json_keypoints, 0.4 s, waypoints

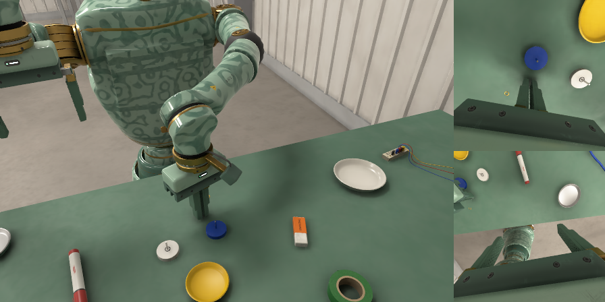R 503 -268 217, 0 0 -100, 0 -100 0, 110. L 623 -48 14, 2 -1 -100, 25 -97 1, 5. Camera 1034 -152 459, -75 31 -58, 40 92 -4
{"right": {"points": [503.3, -267.9, 337.4, 503.1, -203.0, 217.3, 503.4, -333.0, 217.4]}, "left": {"points": [620.5, -47.6, 134.4, 626.1, -60.3, 14.6, 619.9, -36.4, 14.3]}}

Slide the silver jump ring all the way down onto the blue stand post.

{"right": {"points": [503.4, -267.6, 337.1, 503.4, -202.7, 217.1, 503.6, -332.7, 217.2]}, "left": {"points": [622.6, -47.1, 134.4, 628.6, -60.7, 14.5, 621.6, -34.2, 14.3]}}
